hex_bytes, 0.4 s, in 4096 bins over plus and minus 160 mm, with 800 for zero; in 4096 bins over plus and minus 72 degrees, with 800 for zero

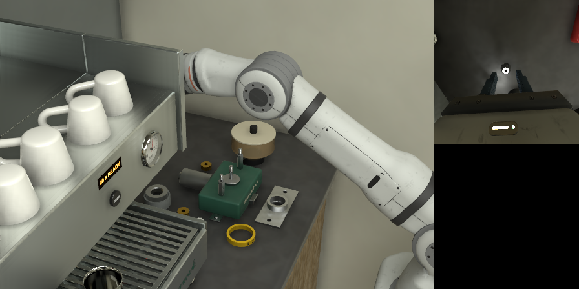R -243 802 1130, -2 100 2, 44 -1 90, 42. Base. Camera 864, 0 54 84, 100 0 0

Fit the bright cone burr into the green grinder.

7E17CC8268027EC7F69E4800800800
